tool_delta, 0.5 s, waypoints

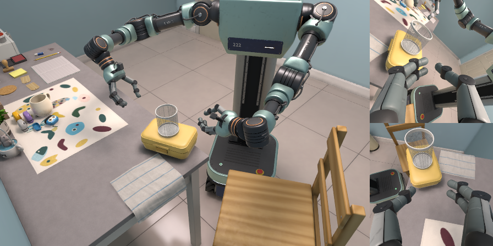R -252 623 892, 51 74 -45, -59 -8 -80, 63, tips 0 -40 145, 12 40 146, -12 39 146. L 39 620 750, -58 34 74, 47 -60 65, 13, tips 0 16 146, 12 -14 146, -12 -14 146. Camera 814, -4 65 76, 100 5 0

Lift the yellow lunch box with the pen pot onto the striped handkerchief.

R420490587500500500501t500500500i500500500m500501500 L414429541500500500501t500500500i500500500m500500500
